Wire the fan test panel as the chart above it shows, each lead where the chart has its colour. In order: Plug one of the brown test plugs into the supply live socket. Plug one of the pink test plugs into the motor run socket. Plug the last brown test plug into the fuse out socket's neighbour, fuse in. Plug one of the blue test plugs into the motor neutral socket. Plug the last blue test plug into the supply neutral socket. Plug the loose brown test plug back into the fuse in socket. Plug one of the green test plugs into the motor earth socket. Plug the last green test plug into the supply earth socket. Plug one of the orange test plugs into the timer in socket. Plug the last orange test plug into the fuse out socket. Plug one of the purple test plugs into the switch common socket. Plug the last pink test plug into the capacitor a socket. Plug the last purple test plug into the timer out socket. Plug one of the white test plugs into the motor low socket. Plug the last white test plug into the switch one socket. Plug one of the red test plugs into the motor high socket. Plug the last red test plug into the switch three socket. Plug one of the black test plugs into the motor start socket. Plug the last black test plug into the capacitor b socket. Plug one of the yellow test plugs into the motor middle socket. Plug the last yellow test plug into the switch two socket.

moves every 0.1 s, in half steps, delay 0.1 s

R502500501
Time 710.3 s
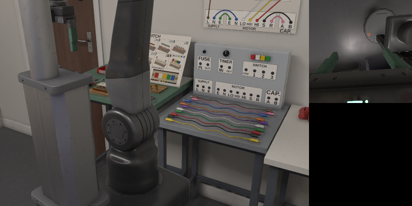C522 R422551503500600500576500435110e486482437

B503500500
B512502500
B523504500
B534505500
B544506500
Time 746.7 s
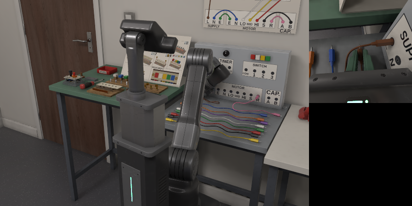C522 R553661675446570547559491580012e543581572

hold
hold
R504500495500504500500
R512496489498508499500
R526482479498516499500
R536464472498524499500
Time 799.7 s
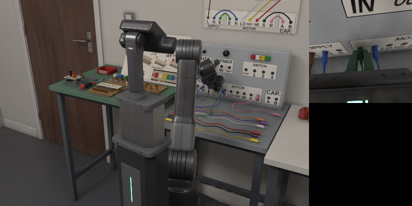C522 R585649668539572558584500445012e530569558

R507498511
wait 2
R505498506
R501498503503498499510
R502498501503500499509
R502498501503500499500
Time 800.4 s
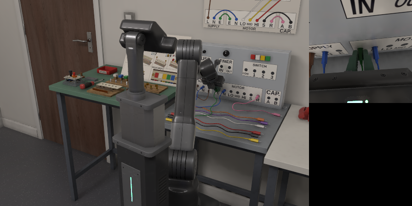C522 R585649668538571559584500445012e530569557

hold
hold
R497492495500498500500
R493484489500492500500
R484470476502482501500
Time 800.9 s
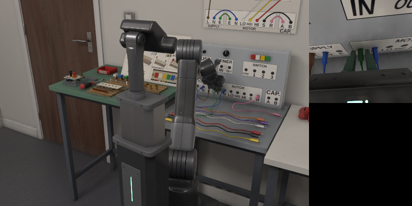C522 R585648668537571560585500448021e530568556

R477458461502474501500
R465450445500468500500
R455450431498464499500
R445464428500462500500
R436484430500462500500
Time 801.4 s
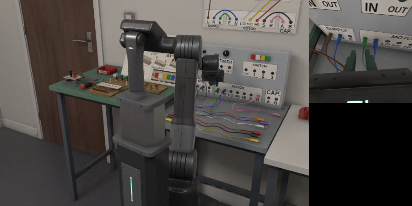C522 R574637652517570569597500476021e526560535

R426504437498462499500
R418520441497462501500
R415528444499462502500
R415530444500462500500
R413532443498460499500
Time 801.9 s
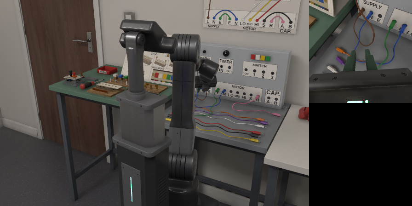C522 R553642636492570571599499512021e522557519

R412532445497460501500
R416532448497462501500
R421534450497462501500
R438536464499464502500
R456534480499468502500
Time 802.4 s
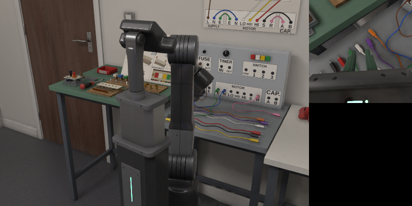C522 R531650623468570564589499546021e520557514

R475526492497478501500
R490516499498488499500
hold
hold
hold
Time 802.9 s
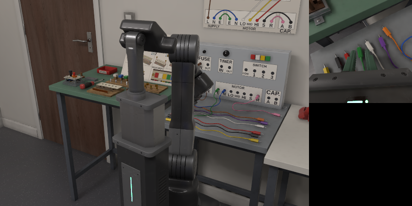C522 R528654622461571559583500555021e521557518

hold
hold
R502502501
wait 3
R495506503500494500500
R491514508500486500500
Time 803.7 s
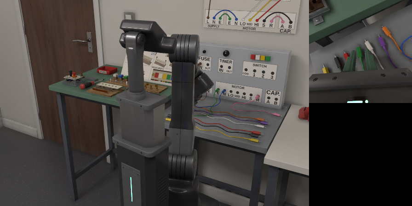C522 R528655622461571559583500556021e521557519

R490524512500482500500
R488530511500482500500
R491524508500488500500
R494516505
hold
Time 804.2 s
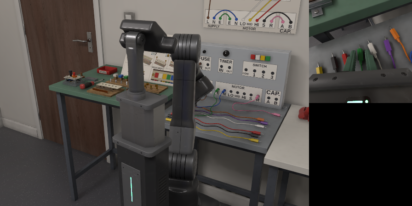C522 R525661625454571553575500566021e524559529

hold
hold
R501500498500500500479
hold
hold
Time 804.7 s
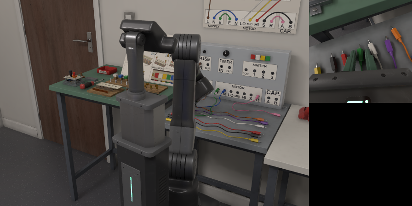C522 R525662625454571553575500566013e524559529

hold
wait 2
R501492498500502500500
R501484498500506500500
R504468499502516501500
R510454503502524501500
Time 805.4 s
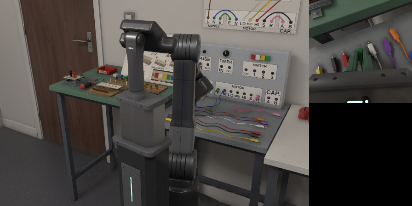C522 R525658625457571556579500561012e523558525

R521444513500530500500
R531444527498534499500
R539448537500536500500
R545450544500536500500
R547452544500538500500
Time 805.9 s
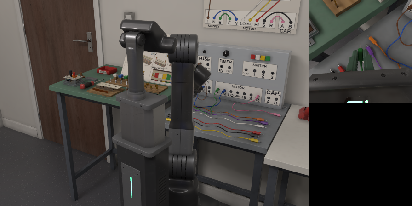C522 R534644633476571566594500534012e520557517

R546450546501538498500
R546450546501538498500
R546452546500538500500
R547452544500538500500
R549452545500538500500
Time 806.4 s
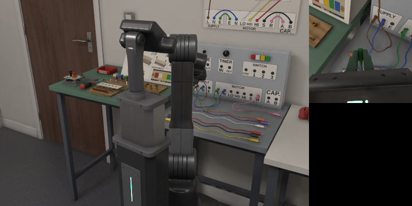C522 R547630646501572569600500498012e520557522

R550456547500538500500
R550460547500536500500
R551468550500536500500
R553476550502538501500
R551492550501534498500
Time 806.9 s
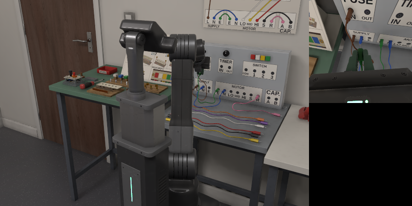C522 R561621660525573564593500463012e522560536

R547512544501528498500
R535544534502520501500
R522570524502512501500
R514586515
R510592509
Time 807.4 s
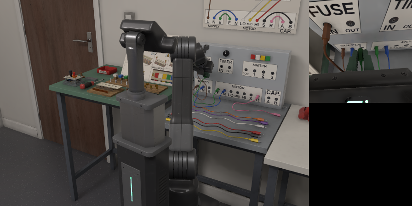C522 R570635670535572559586500449012e524565551

R505580506
R503562503
R502538501
R500518500
R499504497
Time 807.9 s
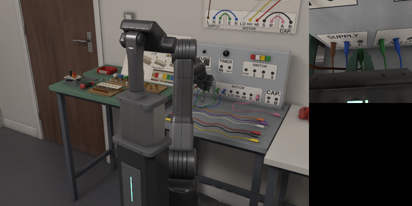C522 R571650671535572559586500449012e525568557

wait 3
R501498498
hold
hold
R501496498
hold
hold
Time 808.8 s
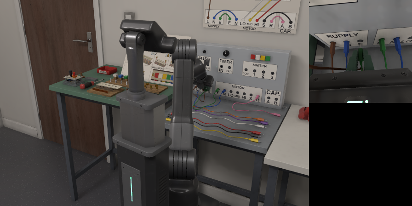C522 R571650671535572559586500449012e525568557

hold
R501498498
R504496501500502500500
R506496506
R506498508
R508500509
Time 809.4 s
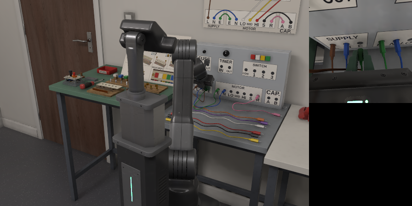C522 R572650673536572559585500448012e526569559

R509498511
R510498514
R512498516
R512498516
R513498519
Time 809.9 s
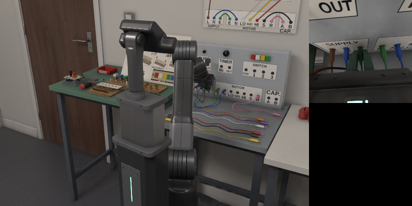C522 R574650675535573558585500448012e527571561

hold
hold
R505498506
R501498503503500499510
R502498501503500499509
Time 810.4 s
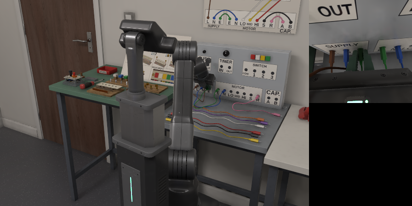C522 R574650676536573558585500448012e527571562

hold
hold
hold
R498494493500502500500
R493486487500506500500
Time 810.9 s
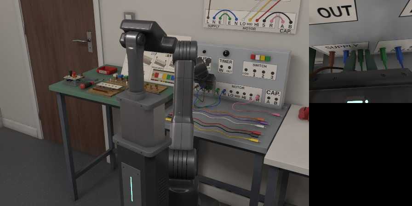C522 R574650676536573558585500447021e527571561

R488470477500514500500
R481454467501522498500
R476440457503528499500
R474430450502530501500
R474426442500532500500
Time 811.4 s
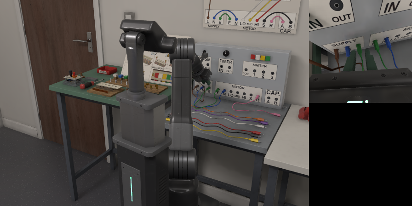C522 R569636666548572550572500431021e522566552

R481432435500532500500
R501456429500532500500
R524484424498532499500
R545508418498534499500
R558524416500534500500
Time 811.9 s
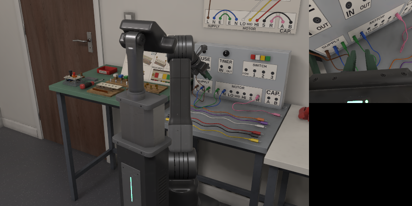C522 R572628647561572533547500412021e520562541

R564528415500532500500
R565530413500532500500
R563530413501532498500
R562530415499532497500
R562530415498532499500
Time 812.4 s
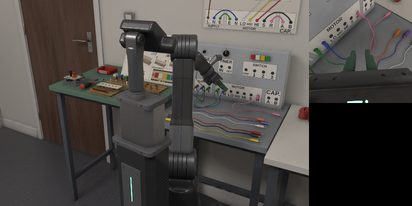C522 R590636623569571513518500402021e524560536

R562530415500532500500
R562528415500532500500
R562528415500532500500
R562530417500532500500
R560532422499532497500
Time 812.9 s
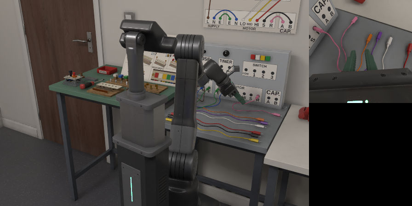C522 R607645600569572492488500401021e529560535

R557534447499532497500
R550536474500532500500
R539532502500528500500
R529524520499524497500
R517514520499516497500
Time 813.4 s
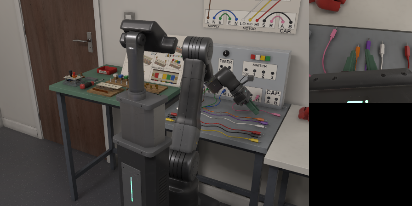C522 R620654595565571472461500408021e538566547

R507504513500508500500
R501498504
R500498500
R501498498500500500500
hold
R501500498500502500500
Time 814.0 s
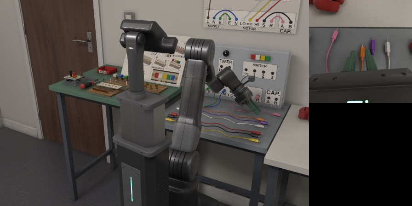C522 R621655597564571470457500410021e540567550

R504506495500506500500
R507514492500510500500
R509522490500514500500
R512528489500514500500
R509524490500508500500
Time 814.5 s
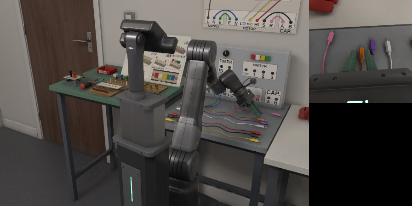C522 R624659595560571463448499414021e543570554

R504514495
hold
hold
R499500497501500498479
hold
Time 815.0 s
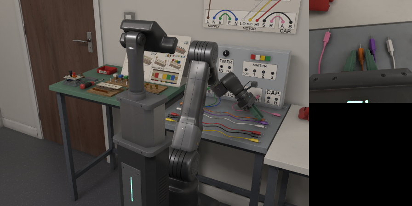C522 R624662594560571463447500415021e544570555

hold
R500498500
hold
hold
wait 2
R499492497500498500500
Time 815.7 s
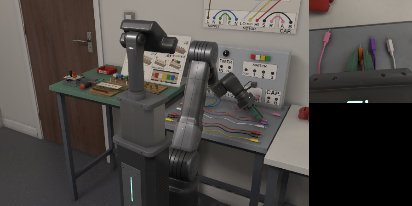C522 R624662595560570463448500415012e544571555

R496482499500494500500
R493466502500484500500
R487452508500474500500
R476444524502468501500
R465444539502466501500
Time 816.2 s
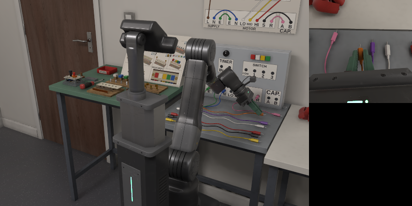C522 R621652597566571475464500407012e538565547

R461448551500464500500
R461454559500462500500
R459456563500462500500
R459456563500464500500
R459458565500464500500
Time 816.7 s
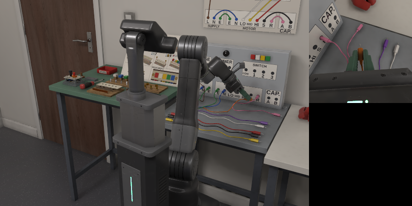C522 R610639614571571499499500400012e530562540

R459458565502464501500
R459456563502462501500
R459458563500462500500
R459458563500464500500
R459458563500464500500
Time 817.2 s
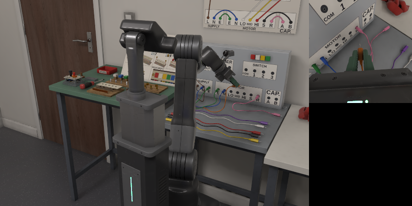C522 R598627632567571523533499406012e526561537

R459456563502462501500
R459456563502462501500
R459458563500462500500
R459460563500464500500
R466468561502464501500
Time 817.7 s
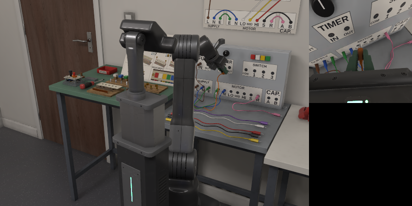C522 R587616650554571545564499423012e524561538

R474478555502464501500
R490494545500466500500
R502508534500470500500
R506512521500480500500
R506508508502490501500
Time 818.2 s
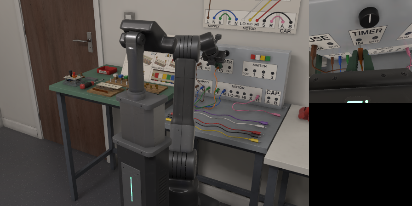C522 R584615662539571559583500445012e526562543

hold
R501500498500498500500
hold
hold
R500498500
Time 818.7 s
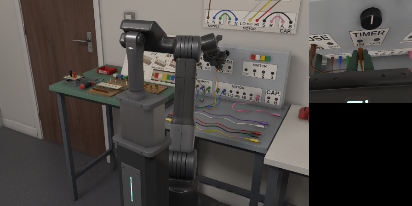C522 R585616662538571560585500447012e527563543

R501498503
R505498506
R506498508
R508498509
R508498509
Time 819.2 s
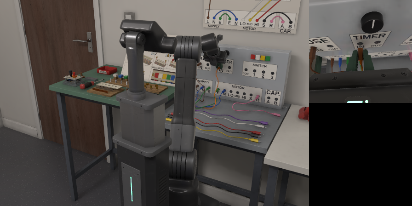C522 R586616664538571560585500447012e527563545

R510498514500498500500
R511500518
R512500516
R513500519
hold
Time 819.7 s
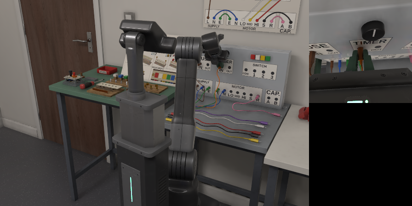C522 R587616667537572559585500447012e529565549

hold
R505500506
R501500503504500499510
R502500501503500499509
hold
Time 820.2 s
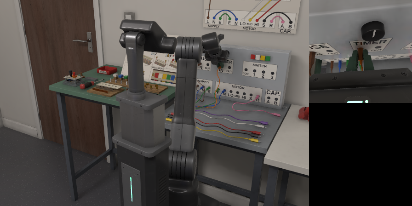C522 R587616667537571559585500447012e529565548

hold
R501498498
R497490495502498501500
R494484492500492500500
R488472484500482500500
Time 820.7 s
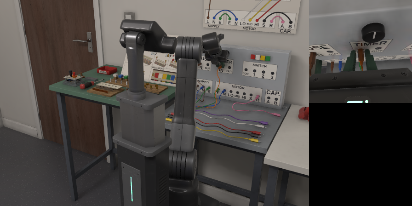C522 R587615667535571561586500450021e529564547

R478464476500474500500
R461474471500468500500
R447494469500464500500
R437514466500462500500
R431528466500462500500
